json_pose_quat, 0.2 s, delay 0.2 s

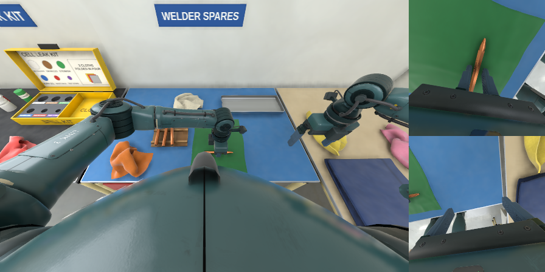R 360 -362 953, 0 0 -100, -1 -100 0, 110. L 399 -61 818, 0 -1 -100, -100 0 0, 24. Base. Head 0 54. Camera 102 0 1350, 58 0 -81, 0 -100 0
{"right": {"position": [0.360, -0.362, 0.953], "rotation": [0.000, -1.000, 0.004, 0.000], "gripper": 0.110}, "left": {"position": [0.399, -0.061, 0.818], "rotation": [0.002, 0.706, -0.708, 0.002], "gripper": 0.024}, "base": [0.000, 0.000, 0.000], "head": [0.000, 0.948]}

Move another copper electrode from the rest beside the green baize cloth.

{"left": {"position": [0.398, -0.061, 0.845], "rotation": [0.002, 0.710, -0.704, 0.002]}}
